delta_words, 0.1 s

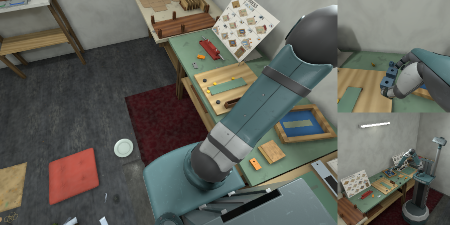R 498 619 515, -5 79 61, 100 0 7, 34, tips 15 13 124, 15 79 125, 6 45 63. Base. Camera 766, 0 87 50, 100 0 0

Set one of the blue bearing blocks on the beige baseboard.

R down 1 away 23 ccw 1 close 16t500512499i501489499m500500500 B500500500
